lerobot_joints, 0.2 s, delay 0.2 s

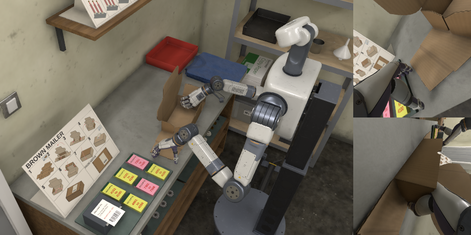R joints 9 19 -24 104 38 -51 -86, 558 -98 24, 76 -6 -65, 0 100 -9, 0, tips 14 41 123, 21 55 124, 4 56 125, -13 57 122, -27 55 109. L joints -2 26 -7 121 7 -84 11, 452 309 29, -8 24 -97, -100 1 8, 91, tips 15 6 124, 21 -100 125, 4 -100 125, -13 -100 121, -28 -100 105. Torso joints 791. Base. Camera -47 1266 1346, 31 -65 -69, -88 -48 5
{"right_j1.pos": 8.8, "right_j2.pos": 18.9, "right_j3.pos": -23.6, "right_j4.pos": 103.7, "right_j5.pos": 37.5, "right_j6.pos": -50.6, "right_j7.pos": -85.9, "right_grip.pos": 0, "right_thumb_x.pos": 14.0, "right_thumb_y.pos": 40.6, "right_thumb_z.pos": 122.9, "right_index_x.pos": 21.0, "right_index_y.pos": 54.8, "right_index_z.pos": 123.9, "right_middle_x.pos": 3.8, "right_middle_y.pos": 56.2, "right_middle_z.pos": 124.8, "right_ring_x.pos": -12.8, "right_ring_y.pos": 57.2, "right_ring_z.pos": 121.6, "right_little_x.pos": -27.1, "right_little_y.pos": 55.4, "right_little_z.pos": 109.1, "left_j1.pos": -2.5, "left_j2.pos": 26.0, "left_j3.pos": -6.6, "left_j4.pos": 120.9, "left_j5.pos": 6.7, "left_j6.pos": -84.5, "left_j7.pos": 10.6, "left_grip.pos": 95, "left_thumb_x.pos": 14.7, "left_thumb_y.pos": 6.4, "left_thumb_z.pos": 124.3, "left_index_x.pos": 20.8, "left_index_y.pos": -100.2, "left_index_z.pos": 125.2, "left_middle_x.pos": 3.7, "left_middle_y.pos": -100.0, "left_middle_z.pos": 125.1, "left_ring_x.pos": -12.7, "left_ring_y.pos": -100.4, "left_ring_z.pos": 121.5, "left_little_x.pos": -27.9, "left_little_y.pos": -99.9, "left_little_z.pos": 104.7, "t1.pos": 791.4, "forward.pos": 0.0, "left.pos": 0.0, "turn_left.pos": 0.0}

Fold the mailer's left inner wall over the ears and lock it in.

{"right_j1.pos": 8.2, "right_j2.pos": 19.0, "right_j3.pos": -23.9, "right_j4.pos": 102.4, "right_j5.pos": 38.0, "right_j6.pos": -47.9, "right_j7.pos": -87.7, "right_grip.pos": 1, "right_thumb_x.pos": 16.0, "right_thumb_y.pos": 58.6, "right_thumb_z.pos": 114.9, "right_index_x.pos": 20.6, "right_index_y.pos": 46.7, "right_index_z.pos": 121.0, "right_middle_x.pos": 4.0, "right_middle_y.pos": 50.2, "right_middle_z.pos": 121.7, "right_ring_x.pos": -11.8, "right_ring_y.pos": 54.2, "right_ring_z.pos": 120.6, "right_little_x.pos": -27.0, "right_little_y.pos": 55.2, "right_little_z.pos": 109.0, "left_j1.pos": -3.0, "left_j2.pos": 24.4, "left_j3.pos": -7.0, "left_j4.pos": 119.6, "left_j5.pos": 6.0, "left_j6.pos": -83.3, "left_j7.pos": 12.0, "left_grip.pos": 95, "left_thumb_x.pos": 14.7, "left_thumb_y.pos": 6.3, "left_thumb_z.pos": 124.4, "left_index_x.pos": 20.7, "left_index_y.pos": -100.1, "left_index_z.pos": 125.2, "left_middle_x.pos": 3.8, "left_middle_y.pos": -100.2, "left_middle_z.pos": 125.1, "left_ring_x.pos": -12.6, "left_ring_y.pos": -100.6, "left_ring_z.pos": 121.4, "left_little_x.pos": -27.4, "left_little_y.pos": -99.1, "left_little_z.pos": 105.1, "t1.pos": 791.0, "forward.pos": 0.0, "left.pos": 0.0, "turn_left.pos": 0.0}
